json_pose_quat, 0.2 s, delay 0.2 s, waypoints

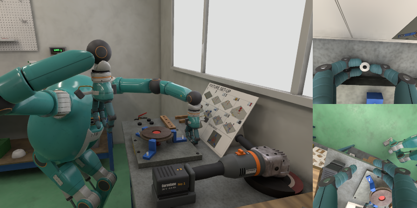R 405 -368 221, 0 0 -100, -82 57 0, 37, tips 0 -28 145, 12 27 146, -12 27 146. L 657 35 -1, -1 0 -100, 47 -88 0, 15, tips 0 18 129, 12 -15 130, -12 -13 130. Base. Camera 730 -902 455, -26 93 -26, 96 27 -1
{"right": {"position": [0.405, -0.368, 0.221], "rotation": [0.001, 0.462, -0.887, 0.002], "gripper": 0.037, "thumb": [0.000, -0.028, 0.145], "index": [0.012, 0.027, 0.146], "middle": [-0.012, 0.027, 0.146]}, "left": {"position": [0.657, 0.035, -0.001], "rotation": [0.001, 0.970, 0.244, -0.003], "gripper": 0.015, "thumb": [0.000, 0.018, 0.129], "index": [0.012, -0.015, 0.130], "middle": [-0.012, -0.013, 0.130]}, "base": [0.000, 0.000, 0.000]}

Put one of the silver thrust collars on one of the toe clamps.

{"right": {"thumb": [0.000, -0.027, 0.145], "middle": [-0.012, 0.026, 0.146]}, "left": {"position": [0.657, 0.035, -0.002], "gripper": 0.000, "thumb": [0.000, 0.014, 0.127], "index": [0.012, -0.013, 0.130], "middle": [-0.012, -0.011, 0.129]}}
